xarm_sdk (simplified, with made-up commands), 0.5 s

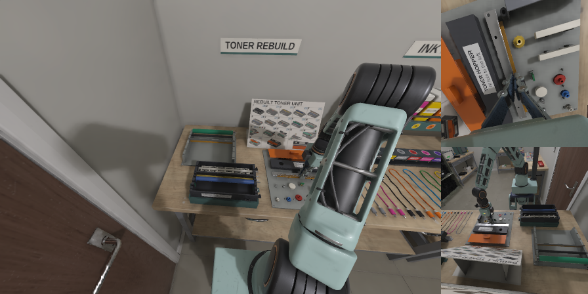R 476 -248 922, 0 0 -100, -100 0 0, 2. Base. Camera 1 142 1561, 71 6 -70, 8 -100 0
arm.set_servo_cartesian([476.2, -248.4, 921.5, 179.8, 0.1, -90.0])
arm.set_gripper_position(10)
base.move(0.0, 0.0, 0.0)

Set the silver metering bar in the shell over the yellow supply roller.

arm.set_servo_cartesian([476.1, -245.9, 955.5, 179.8, 0.1, -90.0])
arm.set_gripper_position(1)
base.move(-0.1, 0.0, 0.0)
